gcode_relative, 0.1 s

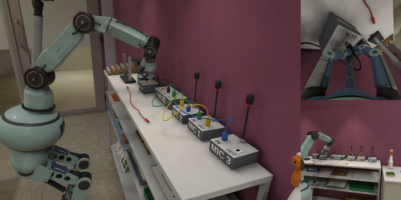R 551 -7 101, 7 60 -79, -15 79 59, 7, tips 0 -5 142, 15 5 145, -13 3 144. Base. Camera 175 -1228 424, 29 89 -35, 95 -31 0

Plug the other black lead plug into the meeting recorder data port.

G91 G1 X-0.5 Y0.0 Z-1.7 A0.0 B0.0 C0.0 S0.0
